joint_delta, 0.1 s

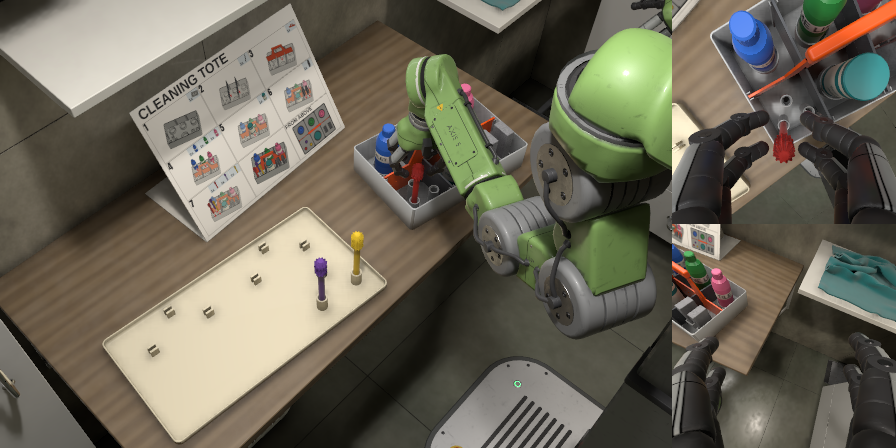R joints 79 -20 47 92 107 -141 62, 326 -489 259, 73 16 -67, 36 -92 18, 126, tips 18 -74 147, 18 74 147, -18 74 147, -18 -74 147. L joints -27 -25 72 54 40 -112 112, 456 -8 145, 13 -12 -98, -67 -74 1, 30, tips 18 23 146, 18 -23 146, -18 -24 146, -18 24 146. Torso joints 838. Base. Camera -79 778 1204, 41 -43 -80, -73 -68 -1

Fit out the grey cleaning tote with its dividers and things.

Ri500500500m500500500 L500495512501507487507499t500500500i500500500m500499500r500500500 B500500500
